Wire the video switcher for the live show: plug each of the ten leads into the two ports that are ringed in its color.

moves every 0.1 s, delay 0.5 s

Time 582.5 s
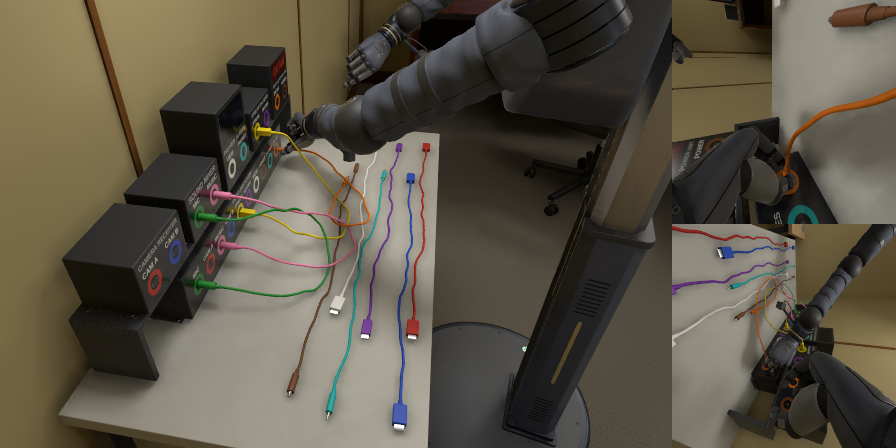C538 R510625565426566515481500402018t515524624i515569626m506544574r490541566l479540559e611545582 L468658531424564513479494402000t516463624i516445625m507456567r490460560l479460554e511592429

L493499500489500503500
L493499499493499502500t500471487r499498499
hold
hold
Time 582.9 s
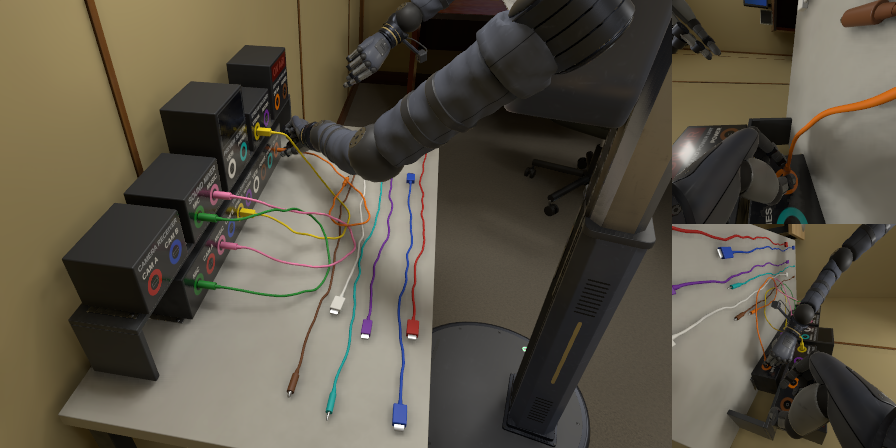C538 R510625565426566515481500402018t515524624i515569626m506544574r490541566l479540559e611545582 L468658530427564526479515403000t517463624i516445625m507456564r490459557l478459552e516600424

hold
L493498500495500501500
R499500500 L493498500490500502500
L493497501488500503500
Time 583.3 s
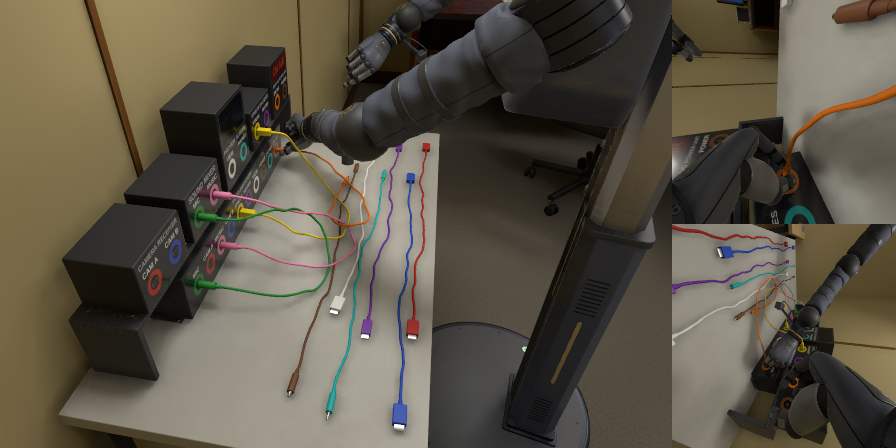C538 R510625565426566515481500402018t515524624i515569626m506544574r490541566l479540559e611545582 L467658531425564517479501402000t517463624i516445625m507455563r490458556l478458551e511593428

L493497501489500503500e499488515
L492497500498500501500e500499502
L492497498510500499500e500510487
L492497497517500498500e503518479
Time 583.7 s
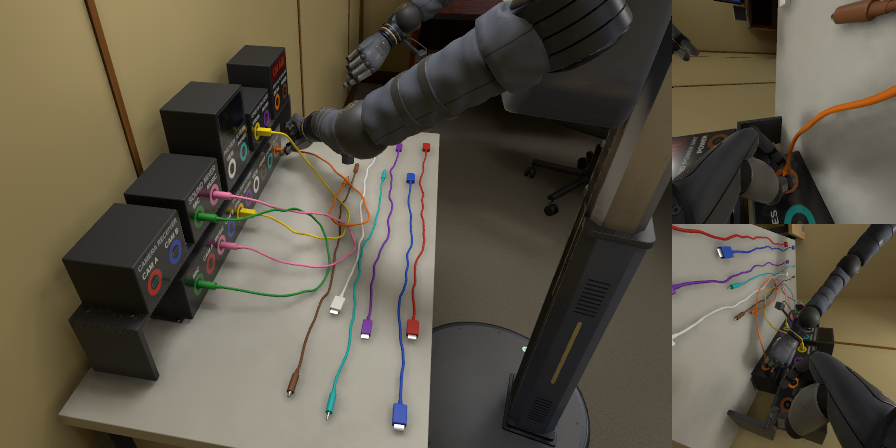C538 R510625565426566515481500402018t515524624i515569626m506544574r490541566l479540559e611545582 L467658530425565515479498402000t516463624i516445625m507455563r490457556l478458551e511592429

L491497497519500497500e510523479
L491497497518500497500
L491497497514499498500
L491497499503499501500t498472487
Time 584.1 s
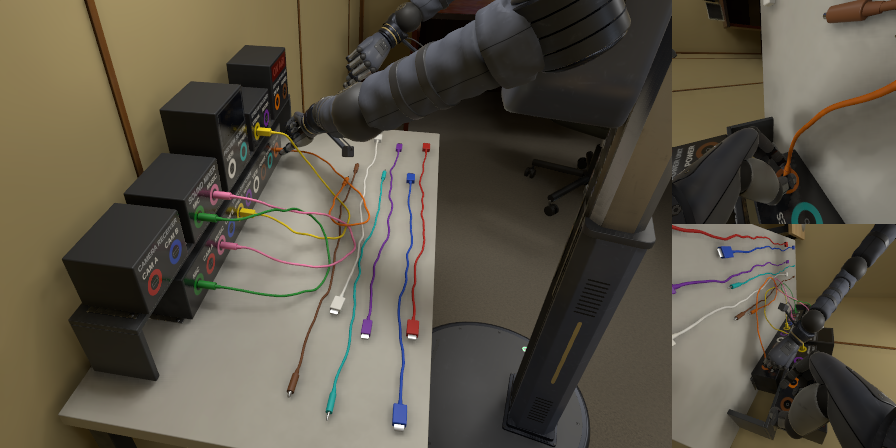C538 R510625566426566515481500402018t515524624i515569626m506544574r490541566l479540559e611545582 L467658531424564508478486403000t517463624i516445625m507455563r490457556l478458551e510588433

L491497500492500503500
L491497501488500504500
L491497500490499503500
L491497500494499502500
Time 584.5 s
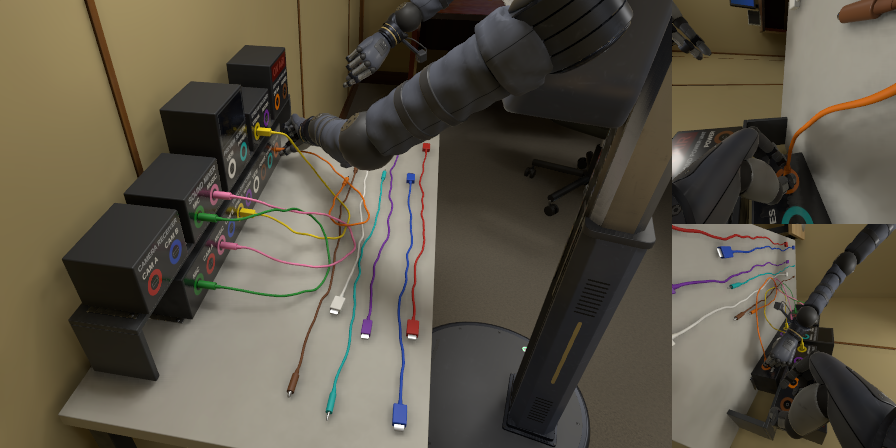C538 R510625565426566515481500402018t515524624i515569626m506544574r490541566l479540559e611545582 L467658531427564524478512403000t517463624i516445625m507455563r490457556l478458551e514597425

hold
hold
L491497499
Rt500504500i500495500 L492497499t498478491i504521490
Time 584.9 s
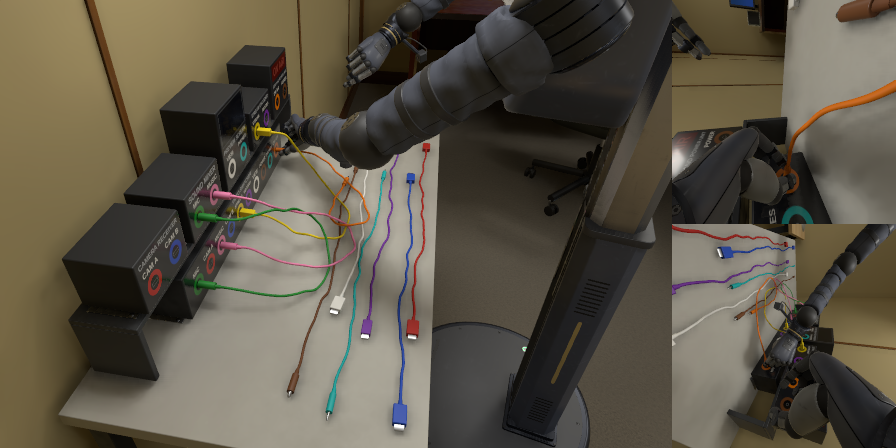C538 R510625565426566515481500402018t515524624i515569626m506544574r490541566l479540559e611545582 L467658531426564521477506403000t517463624i516445625m507455563r490457556l478458551e512595426

Rt500505500 L495498499t499492498i501508498
L499500500t500501500i500499500
Ri500496499 L499500500t500502500i500498500
Rt501506499i501492498m500500498r500500498l500500499 L499499500t500503499i500497499
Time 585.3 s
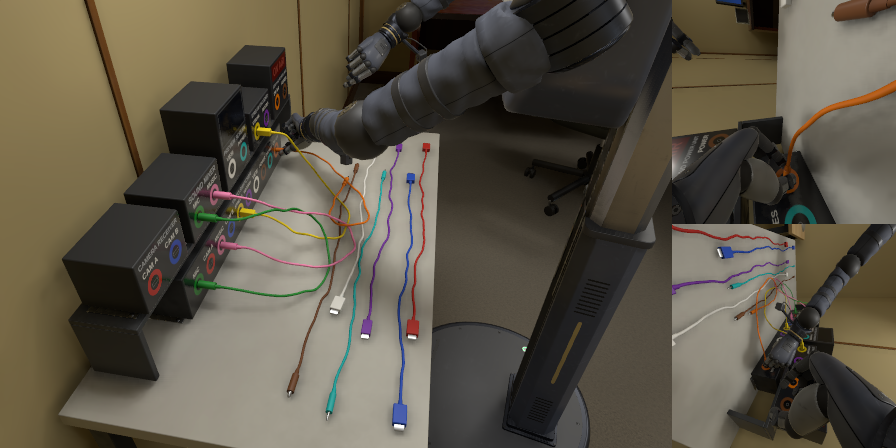C538 R510625565426566515481500402018t515524624i515569626m506544574r490541566l479540559e611545582 L467658531426565517478501403000t517463624i516445625m507455563r490457556l478458551e511593428

Rt500501500i500498500m499500500r500499500l500499500 L503497499t500504500i499497500
Rt500505499i500495499m500500499r500500499l500500499 L510493498t499506500i499493500m500501505r500502504l501502502
R500500497500501500500t499498501i499504501m500500501r500500501l500500501 L519484496m500501504r500501504l500501503e490497486
R500500493500504500500 L525474495t498503500m499501507r500502507l501502506
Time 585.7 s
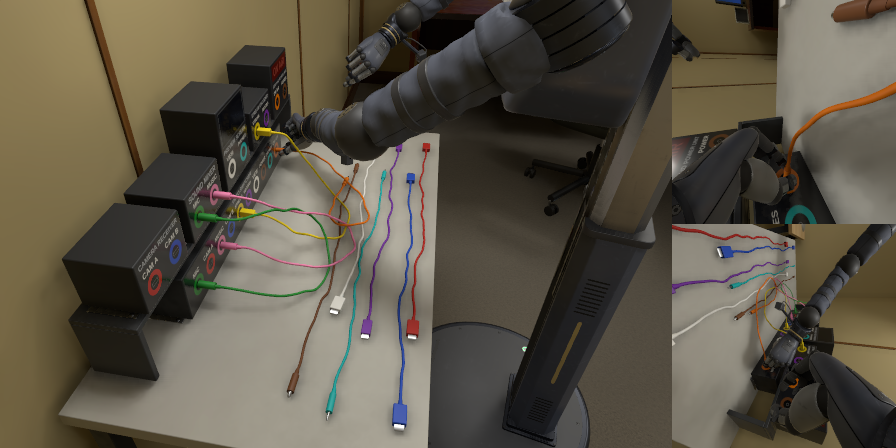C538 R510625565426566515481500402011t515529624i515564626m506544574r490541566l479540559e611545582 L467658531425564517478501402001t517465624i516443625m507455563r490457556l478458551e511593428

R499501487500508501500 L530466494m499500504r500500504
R499503482501511502500t500499500 L535463493500500499500m500499504r500500503l500500502
R499503478501514502500 L534463492m500500502r500500502l500500502
R499503476500515501500 L531465492m500500502r500500502
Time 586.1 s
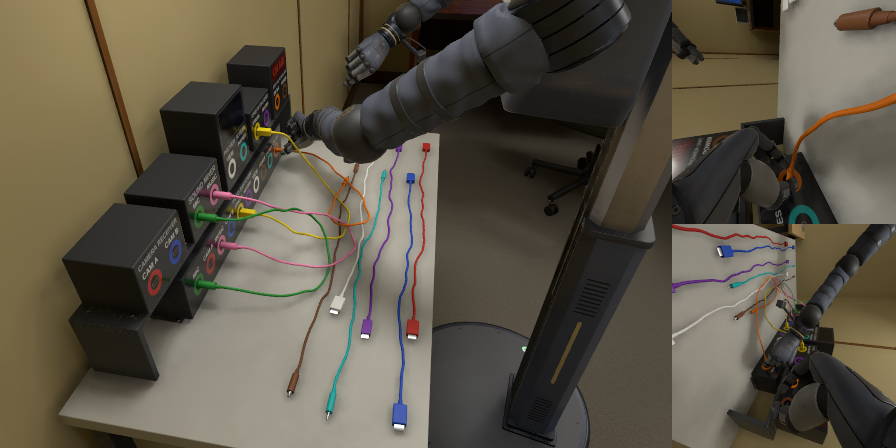C538 R509625565426566515481500402004t515533624i516559625m506544573r490540565l479539559e611545582 L469656530425564517478501402008t517470624i516437625m507456566r490458558l478459552e511593426

R499504475500515501500 L528469486500499500500m500500502r500500502
R498504475501515501500 L525472476m500500502l501500501e492496482
R498504475501517501500 L518478465500497500500m500500502r500501501e492498474
R497503473501518502500 L508487455500494500500e494501466
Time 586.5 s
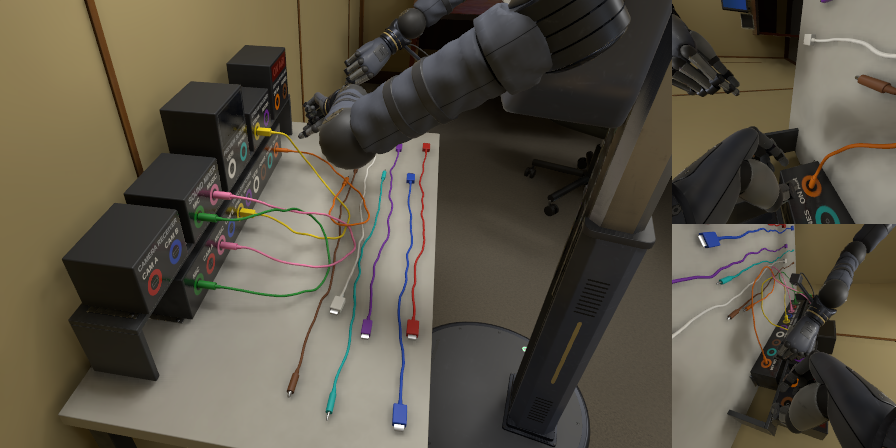C538 R509626560428564525468500405009t515530624i515563625m506544574r490540566l479539560e613547582 L483641527426564517478501402012t515472624i515434625m506456571r490459563l478460557e506591419

R497504472501519502500 L500496448500493499500
R497504472501519502500 L496501446499493500500
R497504473501518502500 L495502446499494500500
R497504473501518502500 L494502446500494500500
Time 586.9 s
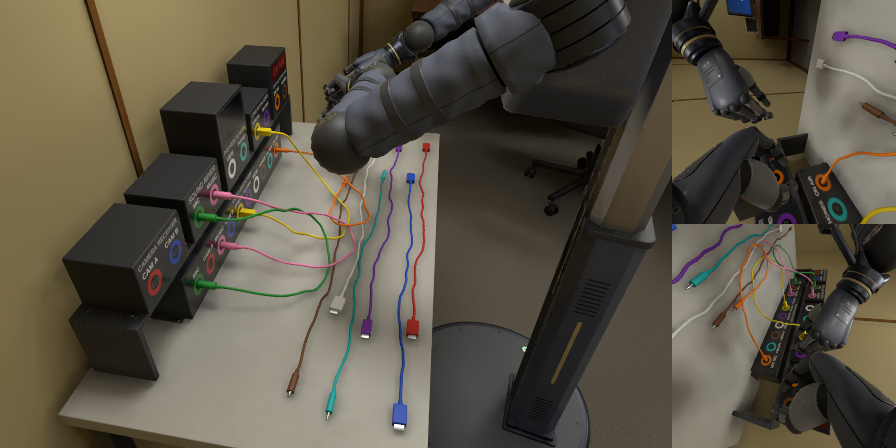C538 R509628550434564541447500415009t515530624i515563625m506544574r490540566l479539560e616558580 L495628519425564517479501402011t515472624i515434625m506456573r490459565l479461559e503590413

R497504473501519502500 L494502446500493500500e504494452
R497505472501519502500 L495502447499493500500e504490453
R497505473502518501500 L495502447499494499500
R497505474502518501500 L495502447500494499500
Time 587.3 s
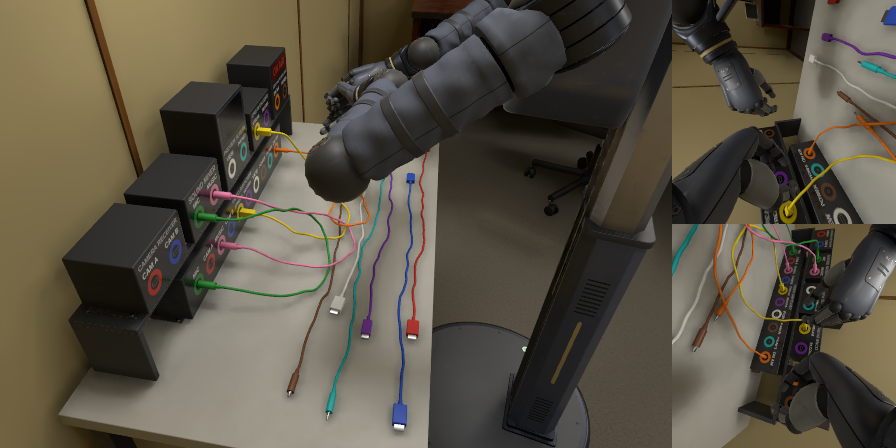C538 R508630538447562558426499433009t515530624i515563625m506544574r490540566l479539560e612573576 L495626497424565510488501401011t515472624i515434625m506456574r490460566l479461559e501591396

R497505474501519501500 L495502447500494500500
R497504475501519502500 L495502446499494500500
R497505477501518502500e474522460 L494502446499494500500e516475455
R497505480501518501500 L494501447500494500500e518471457
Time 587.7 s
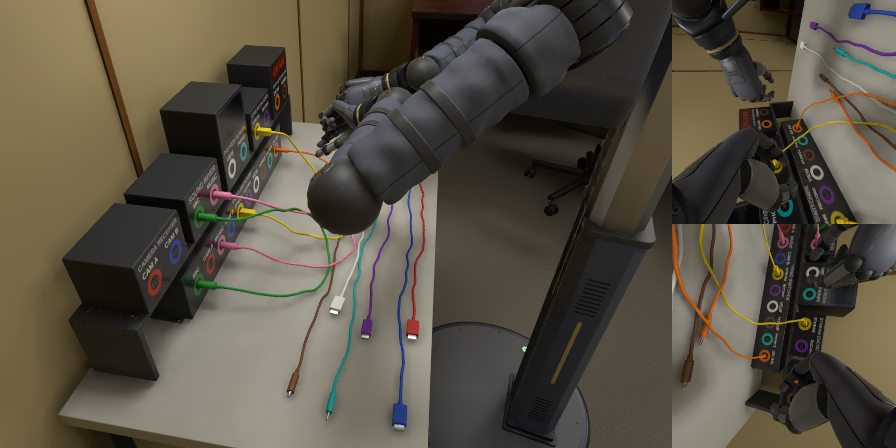C538 R507632527463560571411497455009t515530624i515563625m506544574r490540566l479539560e601590565 L493627474424565503497501400011t515472624i515434625m506456574r490460566l479461559e503589375

R496506482501518501500 L495501450500494500500e520471461
R497508483501517501500 L496502456500495500500e519473468
R497515480501516501500 L497502465500496500500
R496527473501513501500 L498501476499497500500
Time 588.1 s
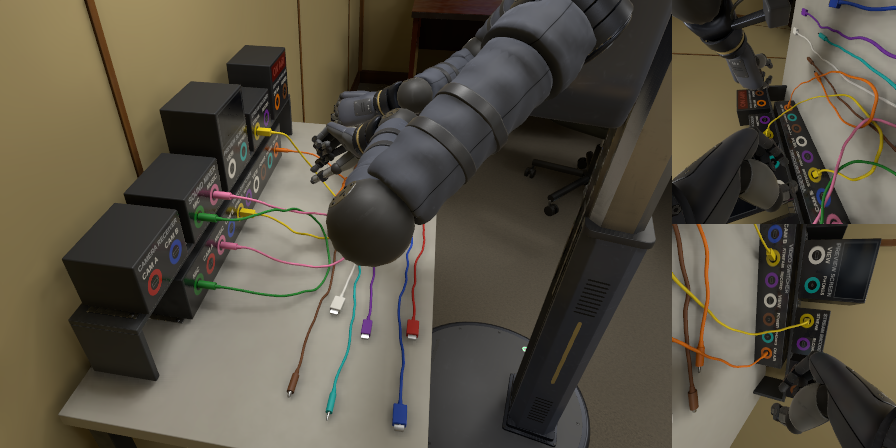C538 R506634517482558579402496481009t515530624i515563625m506544574r490540566l479539560e590604548 L491628450425566496506501400011t515472624i515434625m506456574r490460566l479461559e509582354

R495535472500510501500 L499500487
R496536478500508501500 L499500495500499500500
R497530487500507501500
R498520493500504501500
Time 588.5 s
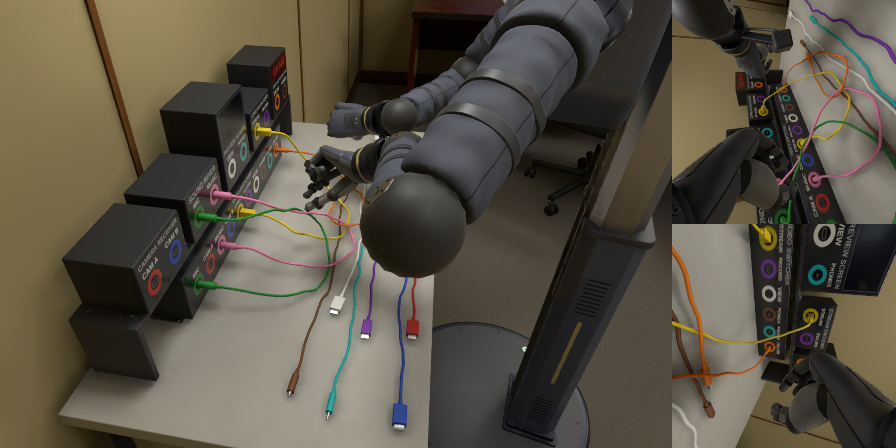C538 R506637509503557582400494508009t515530624i515563625m506544574r490540566l479539560e580610532 L488628429425565490514501401011t515472624i515434625m506456574r490460566l479461559e517569337

R500512496500502500500
hold
R500501500
hold
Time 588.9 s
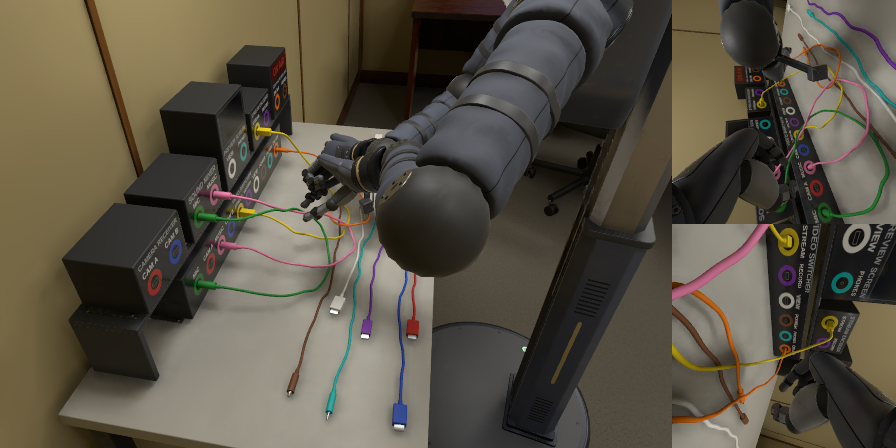C538 R504651498515556581403493523009t515530624i515563625m506544574r490540566l479539560e576614514 L488629424425566488516501401011t515472624i515434625m506456574r490460566l479461559e520565332

hold
R499502501
R499506501499501501500
R498512501e494497498
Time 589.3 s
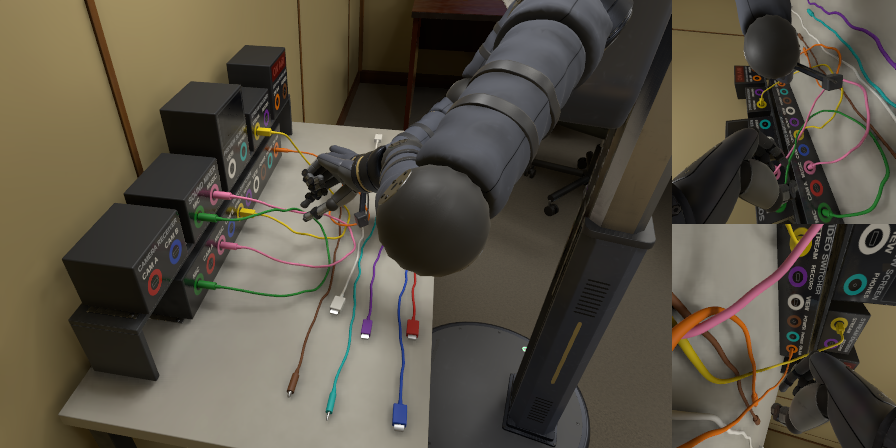C538 R504656497517556581404492526009t515530624i515563625m506544574r490540566l479539560e575615508 L488629424425565488516501401011t515472624i515434625m506456574r490460566l479461559e520565332

R497518501500501500500e493496496
R496520502500502500500e494498492
R497521502
R500515509
R504509516499501500500
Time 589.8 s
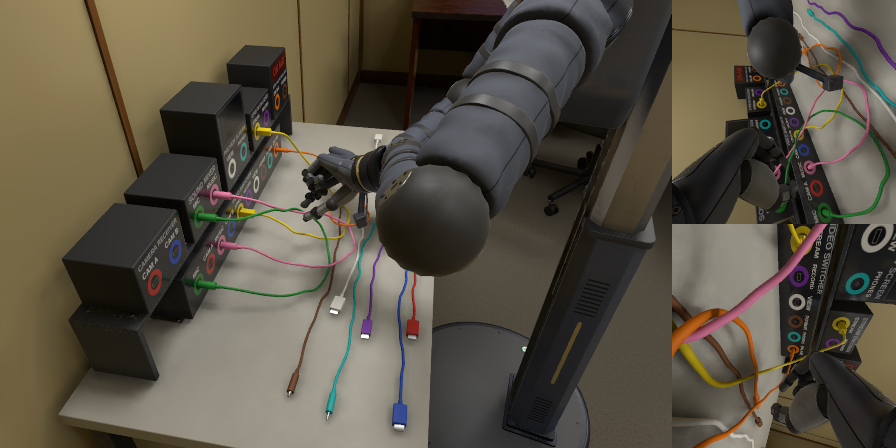C538 R504658497517557580404492527009t515530624i515563625m506544574r490540566l479539560e575615508 L488628424425565488516501401011t515472624i515434625m506456574r490460566l479461559e520565332

R506504520
R506503520500500500500
R505503516t503499500
R504504510
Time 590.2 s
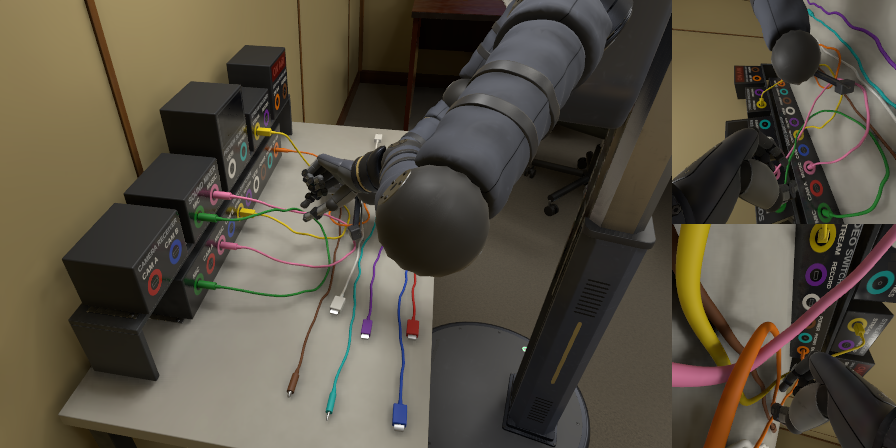C538 R502666498519557580404492528009t515530624i515563625m506544574r490540566l479539560e572614505 L488629424425566488516501401011t515472624i515434625m506456574r490460566l479461559e520565332

R503504506t504499501
Rt505498501
Rt506498501
Rt507497501
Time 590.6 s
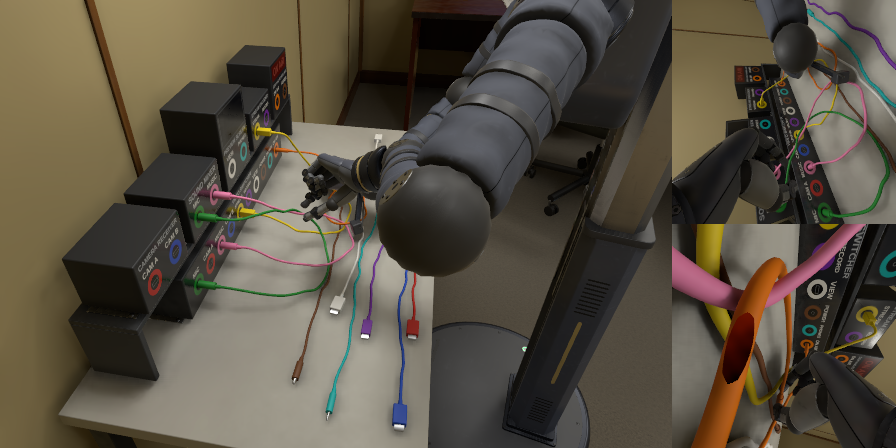C538 R504667505520557580405492529008t512531624i515563625m506544574r490540566l479539560e575614510 L488628424425565488516501401011t515472624i515434625m506456574r490460566l479461559e520565332

R501503503499500500500t505502501i500496500
R501501504496502501500t504503501i501495500
R501500504492503501500t504504501i501494500
R501499504491503501500t503506500i501495500
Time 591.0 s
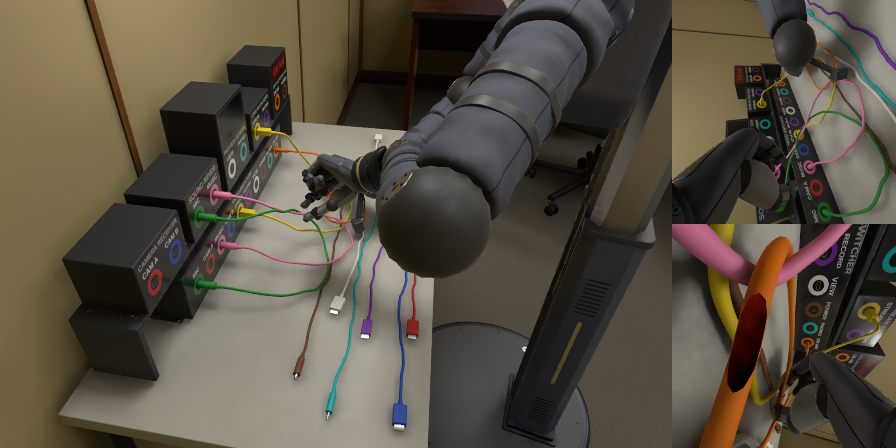C538 R505667506519557580405492529008t512531624i515563625m506544574r490540566l479539560e576615512 L488629424425565488516501401011t515472624i515434625m506456574r490460566l479461559e520565332

R501499504493503501500t503507500i500495500
R500500502496502501500t502504499i500497499
R500500501t502509497i501491497m500500498r500500498l500500498
Rt502510497m500500497r500500497
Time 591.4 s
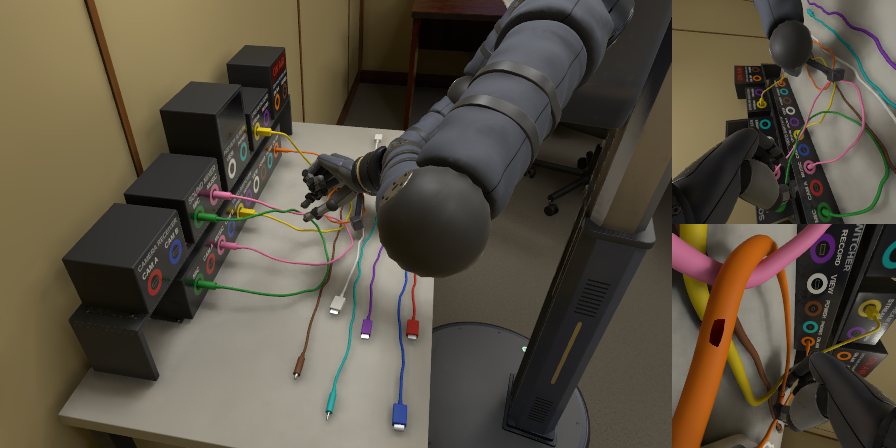C538 R505667507521560577405493531005t512532625i516559626m506544574r490540566l479539560e576615512 L488629424425565488516501401011t515472624i515434625m506456574r490460566l479461559e520565332

Rt502509498i501492498m500500497l501500497
R500499499t502508498i501493498m500500497r500500497
R500497498m500500497l500501498
R499494495r499501498
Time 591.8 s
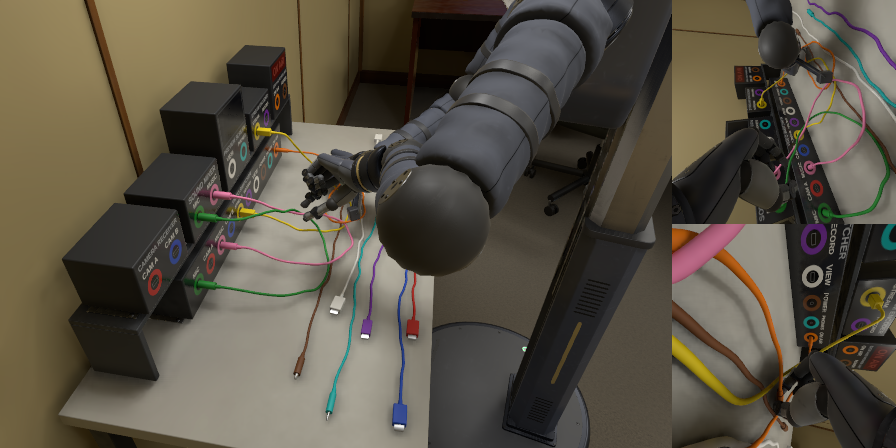C538 R505667507523567571407494535001t513534625i516557626m506544574r490540566l479539560e578615514 L488628424425565488516501401011t515472624i515434625m506456574r490460566l479461559e520565332

R497491493
R497487492
R497484491
R497482493
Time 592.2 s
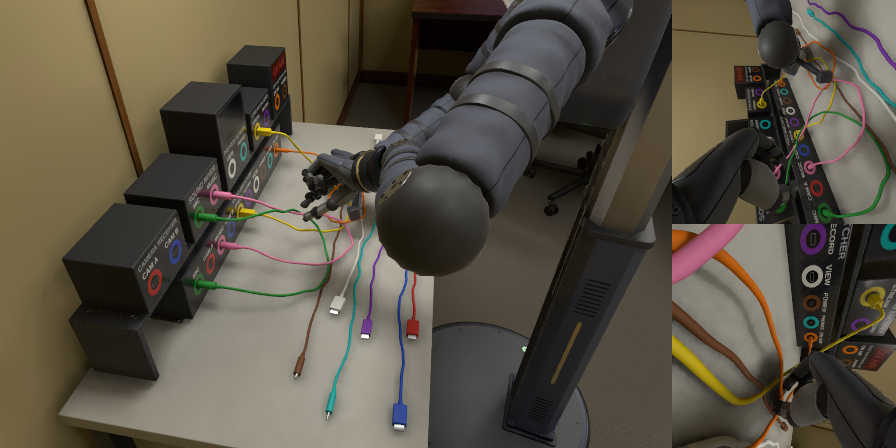C538 R505667507522567571407494535000t514535625i516556626m506544570r490540562l479539556e578615514 L488628424425565488516501401011t515472624i515434625m506456574r490460566l479461559e520565332

R498482495e494496503
R500485498
R500490500
R500494500
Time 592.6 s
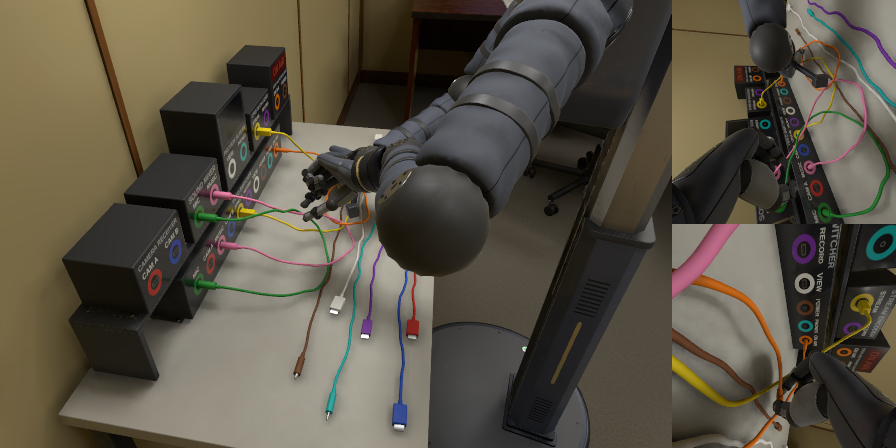C538 R504663505522567571406494535000t514535625i516556626m506544569r490541561l478540555e577615513 L488628424425565488516501401011t515472624i515434625m506456574r490460566l479461559e520565332

R500498500
hold
hold
R500499498498498500500t502509498i502492498m500500499l501500499
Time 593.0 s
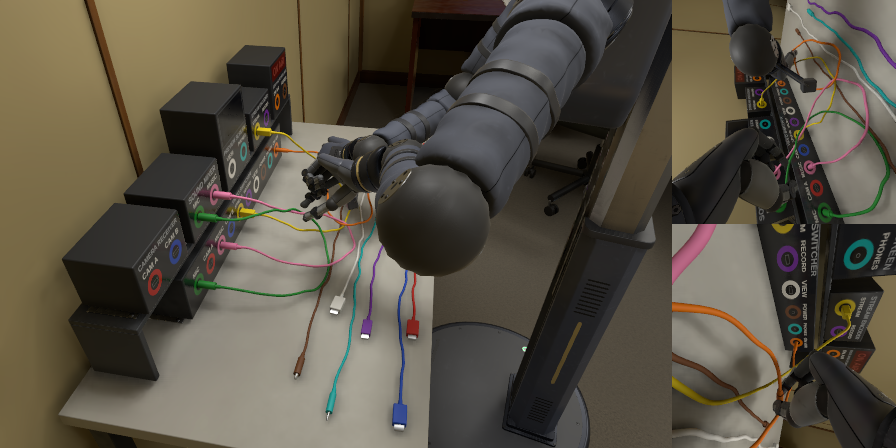C538 R503655502522567571406494535000t514535625i516556626m506544569r490541561l478540555e574614514 L488629424425565488516501401011t515472624i515434625m506456574r490460566l479461559e520565332

R501498496495497500500t502510497i502491497m500500498r500501498
R502497493491495501500l500500498
R502495489487492502500m500500498r500501498
R503494487485490502500
R503494486485490501500
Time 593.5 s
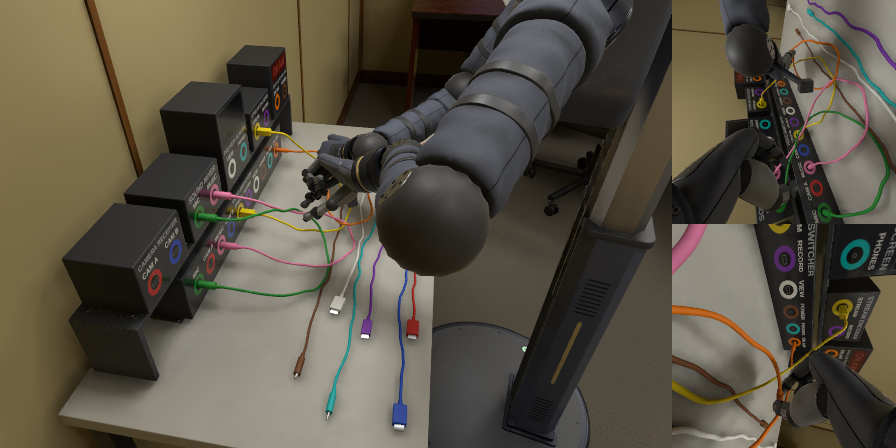C538 R503655502522567571406494535000t514535625i516556626m506544569r490541561l478540555e574613514 L488629424425566488516501401011t515472624i515434625m506456574r490460566l479461559e520565332

R502495487485491501500
R502495488486491502500
R502496491490493501500
R501497495494496501500
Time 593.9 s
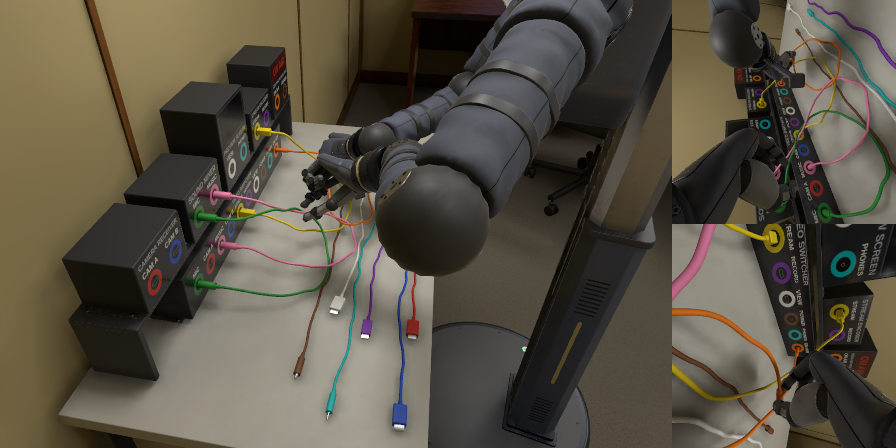C538 R503654499516576563404497528000t514535625i517556626m506544567r490542559l478540554e578614517 L488629424425566488516501401011t515472624i515434625m506456574r490460566l479461559e520565332

R500499497497498501500
hold
R500500500
hold
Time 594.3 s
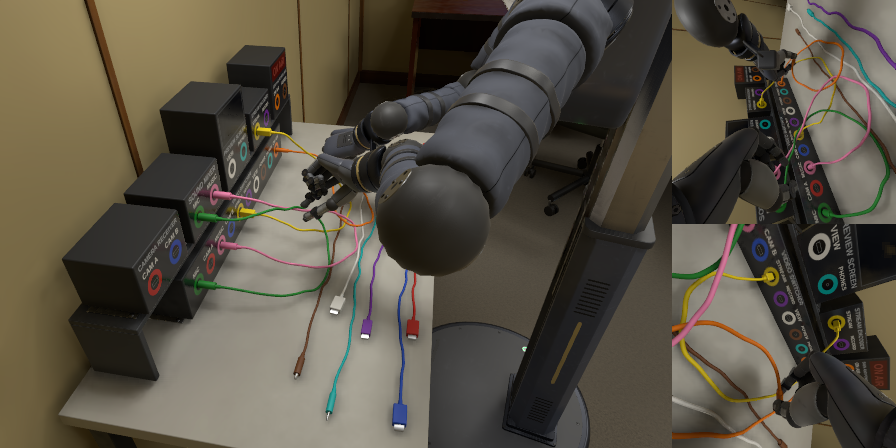C538 R504652492506588547401499514000t514536625i517557626m506544566r490542559l478540553e583615523 L488629424425566488516501401011t515472624i515434625m506456574r490460566l479461559e520565332

R500499501
R501496502501500499500
R502493503504499499500
R503486505508498500500
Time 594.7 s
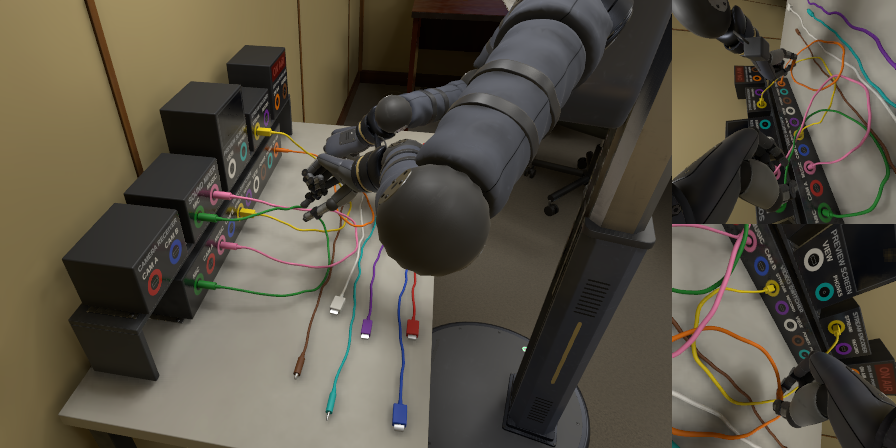C538 R504651491503591542401499510000t514536625i517557626m506544566r490542559l478540553e585615524 L488629424425565488516501401011t515472624i515434625m506456574r490460566l479461559e520565332

R505478508511497500500e491494507
R506472513515497499500
R505471518517496499500t503510497i501490497r500500499l501501499
R503473526517494499500t503512497i501488496m500501499
R500477533515492500500t503509498i501491497
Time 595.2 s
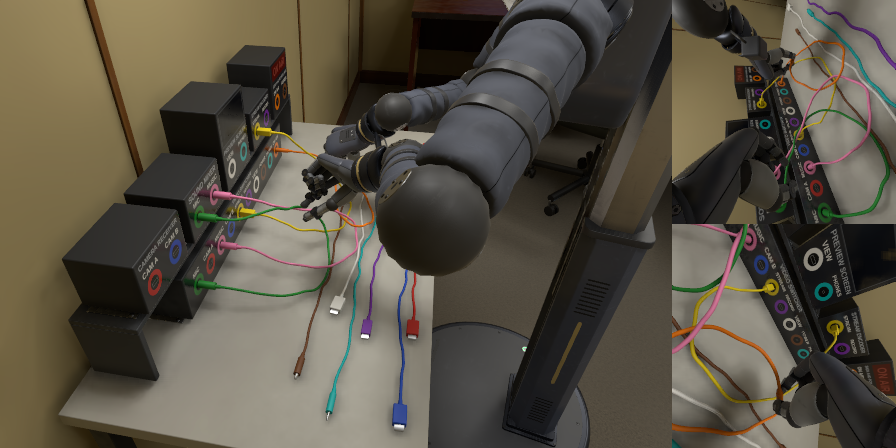C538 R504650492504590544400500510000t514536625i517557626m506544566r490542559l478540553e584615524 L488629424425565488516501401011t515472624i515434625m506456574r490460566l479461559e520565332

R497485540512489501500m500500499
R495491545510487502500t502510497e516479546
R493494549508486502500e520475548
R492496550507487502500e524473545
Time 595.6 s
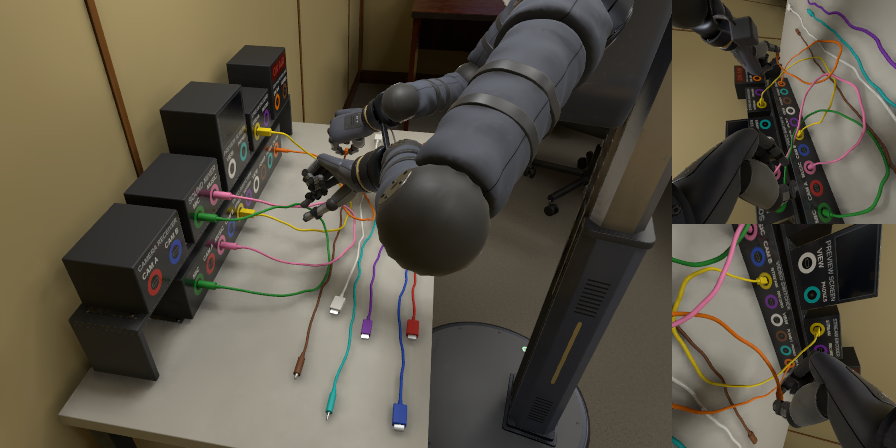C538 R507638497502579562400499504000t514536625i517557626m506544566r490542558l478541553e581612528 L488629424425565488516501401011t515472624i515434625m506456574r490460566l479461559e520565332

R492497551507487502500t501510497i501490497e526471541
R491498551507487502500e526469538 L501500501
R491497552507487502500 L502500505
R491497550507487502500t501511497i502488496 L503499510500499500500
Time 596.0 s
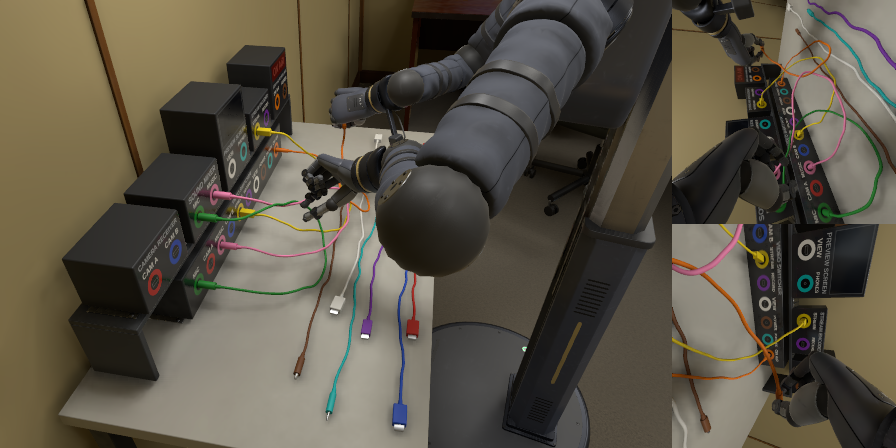C538 R505631514490565575401498488000t515535625i517556626m506545565r490542558l479541552e584605544 L488629424425566488516501401011t515472624i515434625m506456574r490460566l479461559e520565332

R491498541506486502500t501513496i502486495m500500499r500501499l500500499 L506497520500498500500
R490499529505484501500t501511497i502488496r500501498 L509497530500497500500
R490499513502482500500t501513496i502486495m500501499 L511496539500496500500
R491499501499481499500t501514496i503485495 L512496545500495500500e481541550
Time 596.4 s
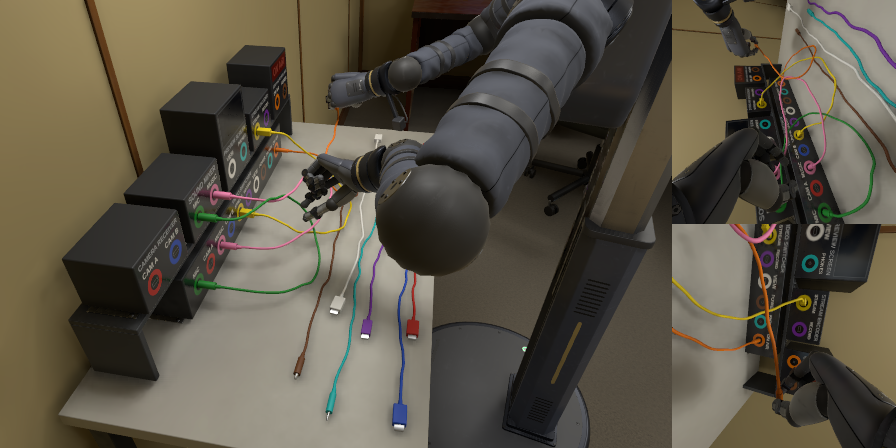C538 R501629536473556578405498469000t515536625i516557626m506544565r490542558l479541552e594593562 L488629424425565488516501401011t515472624i515434625m506456574r490460566l479461559e520565332

R491500493498481498500t501513496i502486495m500500499 L511497548500495500500
R490499490499482498500t501514496i502485495 L510498550500495500500
R490500489499482498500t501512496i502486495 L507500550500495500500
R490500488498481499500t501511497i502488496l500501499 L505502550500496500500e496525562
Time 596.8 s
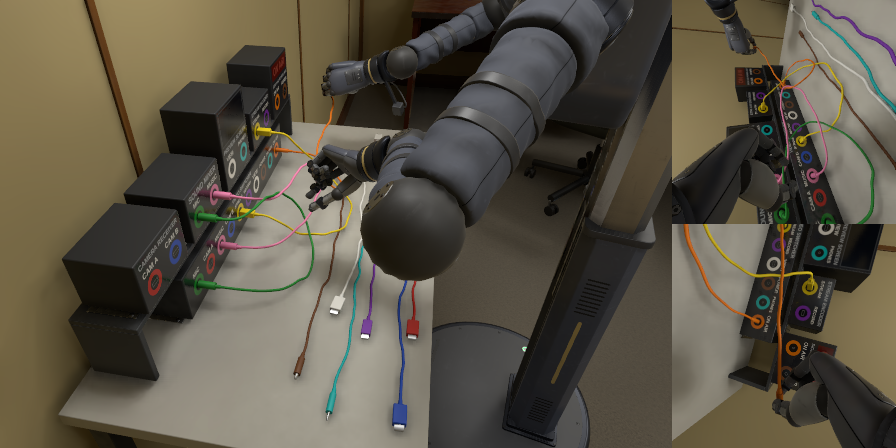C538 R496627554456548576414500450000t515536625i516557626m506544564r490543557l478541552e603582571 L491628433426566486519501402011t515472624i515434625m506456574r490460566l479461559e517573339

R490500488498481499500t501513496i502487495 L502503551500496500500e498519560
R490500487498481498500t501511497i502488496 L500504551500495500500e502515558
R490499487498481498500t501513496i502487496 L497506550500495500500e505511555
R490499488499482498500t501515495i503485495 L495507548500496500500e506507550
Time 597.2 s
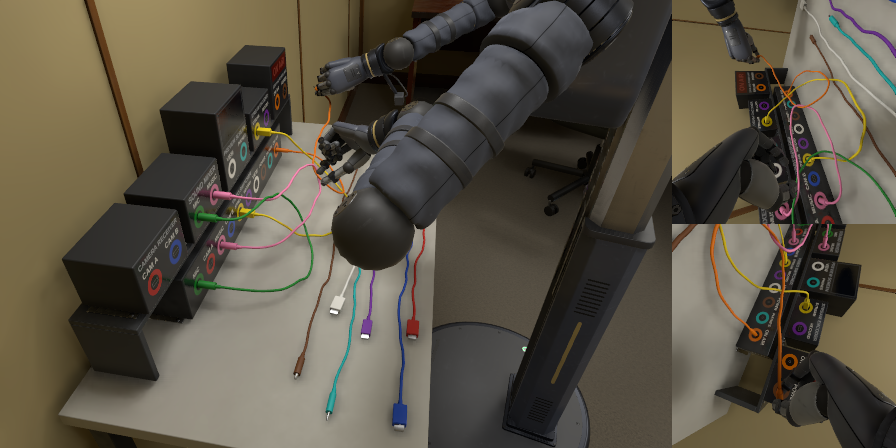C538 R491627552438550560431501428000t515536625i516557626m507545563r490543556l478541551e605575575 L495627453427566481526501403011t515472624i515434625m506456574r490460566l479461559e510591362

R491500490499484498500t501513496i503487495 L495507542500496500500e506504543
R492500492499487498500t501511497i502488496 L495506534501497500500
R495500494499490499500t501509497i500490496m500500501l501499501 L496505523501498500500
R497499496499494499500i500490497r500500501 L498503514
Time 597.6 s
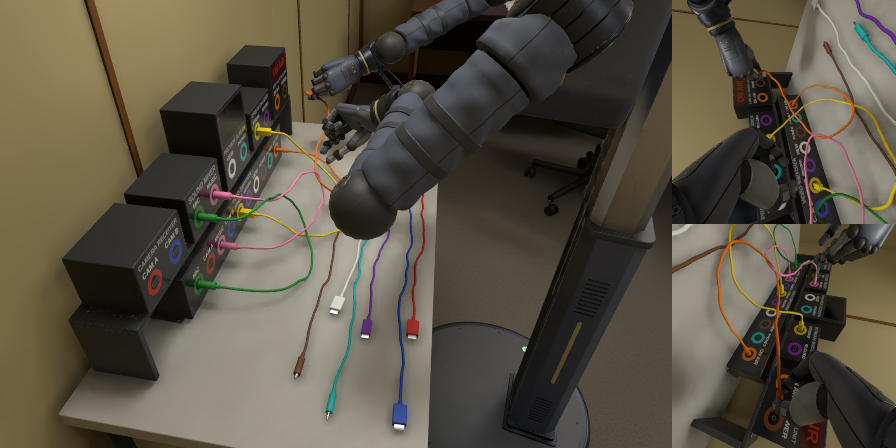C538 R486628546425553540453500412000t515535625i516556626m507545563r490543556l478542551e600569577 L496628474429566475533500406011t515472624i515434625m506456574r490460566l479461559e510600389

Rm500500502l501499502 L500501506
R500499499500499500500r500500501 L500500501
R500500500
L500500500
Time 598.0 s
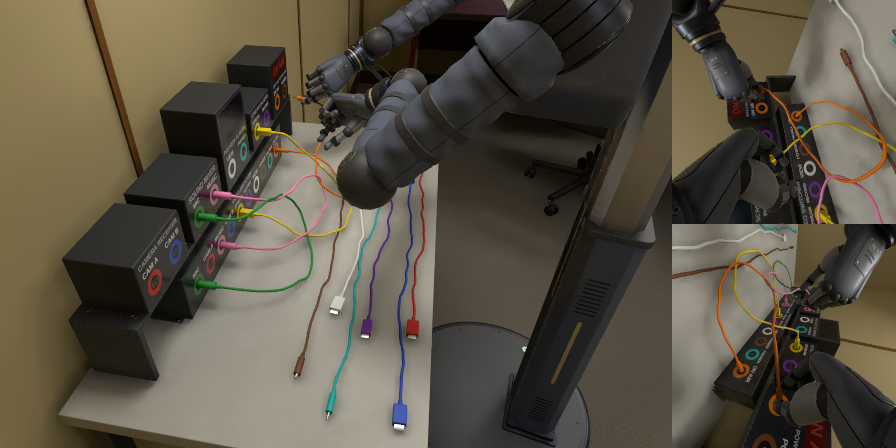C538 R482628541419555520475500403000t514536625i517556626m507545563r490543556l478542550e591560578 L494631493431566470539500408011t515472624i515434625m506456574r490460566l479461559e513602408

hold
R498501500500500499500
R495502499500500497500
R490502499500500496500
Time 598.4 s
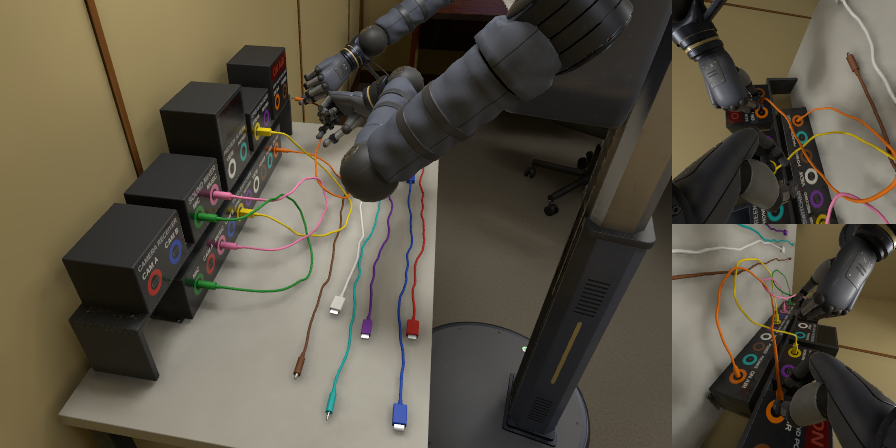C538 R481627539418556515481499402000t514536625i516557627m507545565r490543557l479541552e589559578 L494632496431566470540500408011t515472624i515434625m506456574r490460566l479461559e514602412

R488502500500500495500
R488503501499501495500
R489502501499501496500
R491501501500500497500
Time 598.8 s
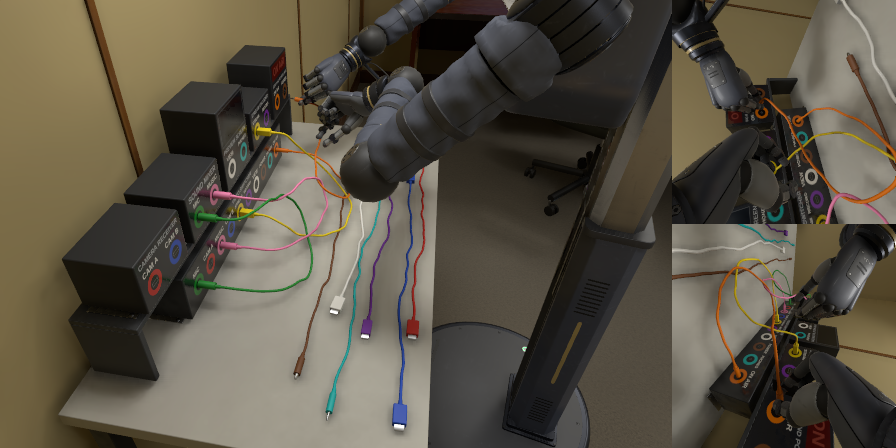C538 R481628540419556515481499402000t514536625i516557627m507545565r490543557l479541552e588559577 L494632497431566470539500408011t515472624i515434625m506456574r490460566l479461559e514602412

R493499502
R495499501
R496500501
R497500500
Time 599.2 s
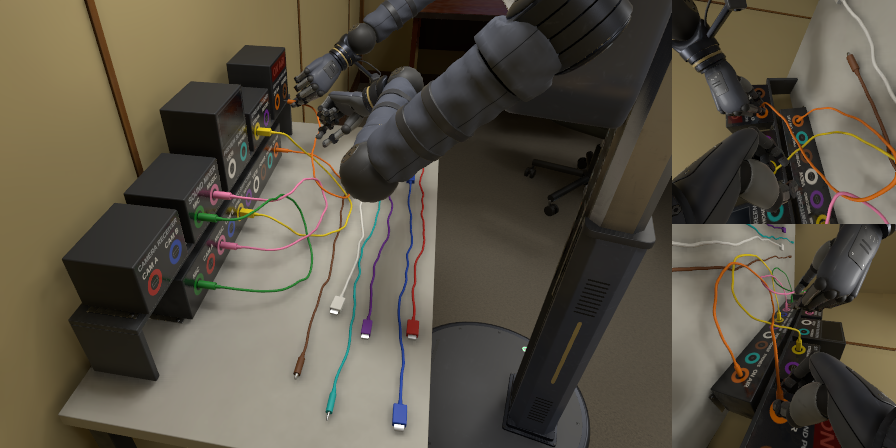C538 R476629540423562515480500402000t514536625i516557627m507545565r490543557l479541552e580555576 L494632496431566470539500408011t515472624i515434625m506456574r490460566l479461559e514602412

R498500500
R497500501t500510497i502488495
R497500501t500511497i502486495m500500499l500500499
R497500501t500513496i502485494r500500499l500501499
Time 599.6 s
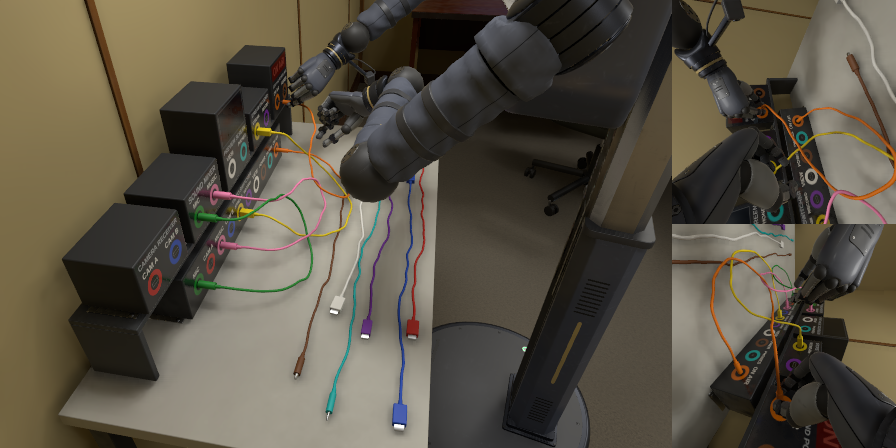C538 R473629540424563515481500402000t514536625i516557627m507545565r490543557l479541552e576553574 L494632496431566470539500408011t515472624i515434625m506456574r490460566l479461559e514602412

R496500501t500514496i503484494m500500498
Rt500516495i503482493
hold
Rr500501499
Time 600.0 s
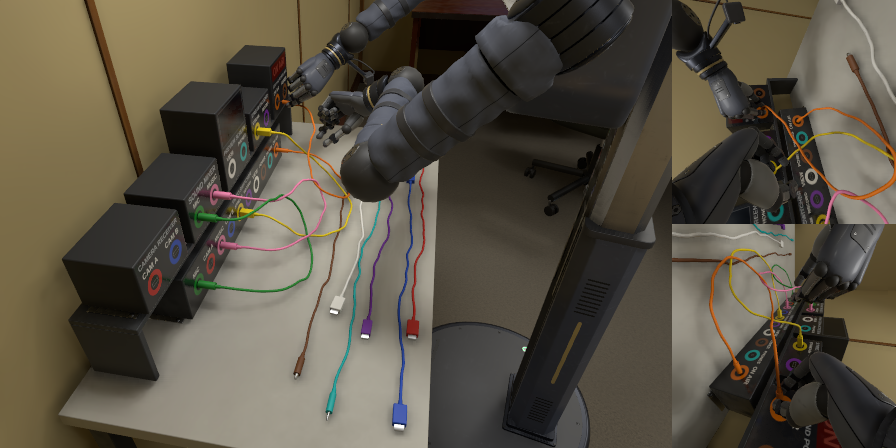C538 R473629540424563515481500402000t515536625i516557626m507545565r490543557l479541552e575553574 L494632496431566470539500408011t515472624i515434625m506456574r490460566l479461559e514602412

Rl500500499
hold
R500500501
R504500499
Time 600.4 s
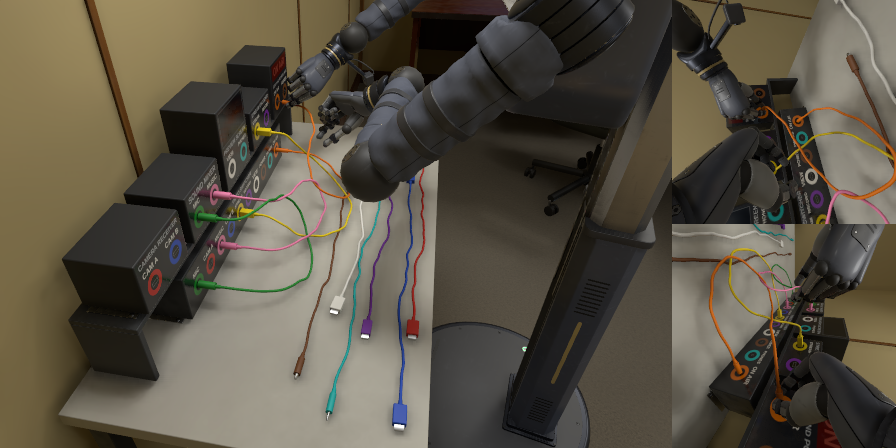C538 R472629540424563515481500402000t515536625i516556626m507545563r490543556l478542551e575553574 L494632496431566470539500408011t515472624i515434625m506456574r490460566l479461559e514602412

R507501498
R508501498t500512496i502486495
R506499499t501509498i502490497
Rm500500501r500499501l501500501
hold
Rt502509497m500500502l501499502
